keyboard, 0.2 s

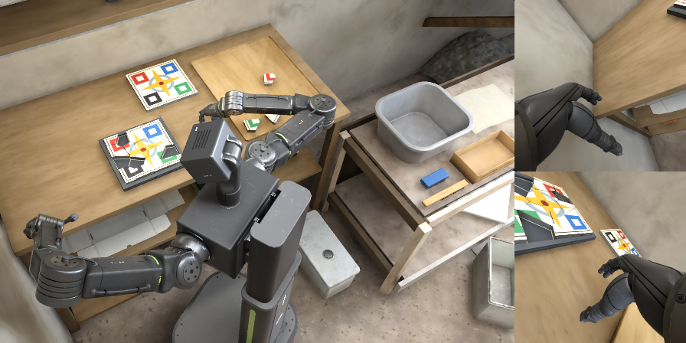R -89 1424 1256, -1 100 -1, -78 0 63, 70, tips 13 -2 105, 20 81 106, 5 81 105, -8 34 55, -18 32 50. L -550 1381 753, 1 100 1, 77 0 -64, 79, tips 13 7 104, 20 -85 106, 5 -85 105, -8 -34 55, -18 -33 50. Base. Camera 1492, 5 80 59, 100 -6 0

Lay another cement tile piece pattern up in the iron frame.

R> d50 f3 w22 e15 L> x1
